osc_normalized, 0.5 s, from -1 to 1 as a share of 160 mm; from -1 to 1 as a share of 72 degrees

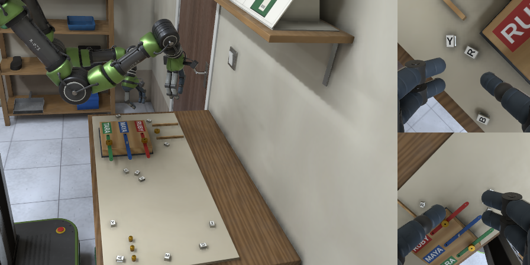R 642 -235 370, 8 -11 -99, -60 -80 4, 36, tips 0 -27 145, 12 26 146, -12 26 146. L 557 177 121, 31 0 -95, -76 -61 -25, 35, tips 0 26 145, 12 -26 146, -12 -26 146. Base. Camera 322 -1465 957, 28 82 -51, 96 -27 10

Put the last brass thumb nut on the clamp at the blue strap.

[0.090, -0.179, 0.299, -0.014, -0.012, -0.001, 0.42, 0.000, 0.000, 0.000, 0.000, 0.000, 0.000, 0.000, 0.000, 0.000, 0.274, -0.344, -0.177, -0.068, 0.178, 0.679, 0.42, 0.000, 0.047, 0.020, 0.000, -0.030, 0.010, 0.000, -0.031, 0.010, 0.000, 0.000, 0.000]
